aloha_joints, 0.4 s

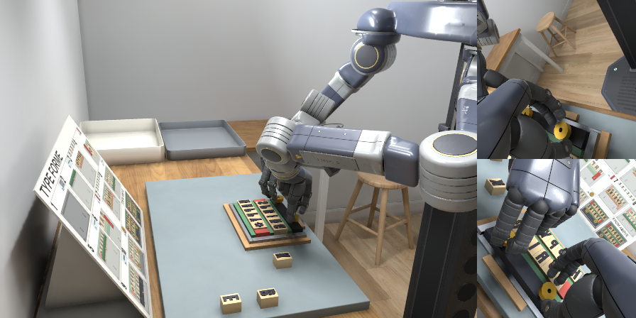R joints 50 39 -98 123 13 -80 42, 398 -49 74, 7 2 -100, 92 38 7, 27, tips 14 25 125, 24 67 125, 6 68 126, -10 40 59, -21 39 54. L joints 35 73 -94 84 113 -78 -90, 397 58 75, 2 -8 -100, 68 73 -5, 27, tips 15 -25 125, 24 -68 125, 6 -67 125, -10 -42 58, -22 -40 52. Torso joints 587. Base. Camera 756 858 518, -25 -90 -35, -97 26 3
[0.607, 1.271, -1.635, 1.467, 1.971, -1.361, -1.568, 0.28, 0.015, -0.025, 0.125, 0.024, -0.068, 0.125, 0.006, -0.067, 0.125, -0.010, -0.042, 0.058, -0.022, -0.040, 0.052, 0.878, 0.676, -1.709, 2.142, 0.229, -1.398, 0.727, 0.28, 0.014, 0.025, 0.125, 0.024, 0.067, 0.125, 0.006, 0.068, 0.126, -0.010, 0.040, 0.059, -0.021, 0.039, 0.054, 0.587, 0.000, 0.000, 0.000]

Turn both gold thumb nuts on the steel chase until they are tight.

[0.889, 1.264, -1.770, 1.822, 1.658, -0.864, -0.833, 0.29, 0.016, -0.025, 0.125, 0.024, -0.068, 0.125, 0.006, -0.068, 0.125, -0.010, -0.040, 0.065, -0.021, -0.039, 0.059, 0.993, 1.021, -1.705, 1.977, 1.111, -0.965, -0.147, 0.29, 0.014, 0.025, 0.125, 0.023, 0.068, 0.125, 0.006, 0.068, 0.126, -0.010, 0.040, 0.063, -0.021, 0.039, 0.057, 0.587, 0.000, 0.000, 0.000]
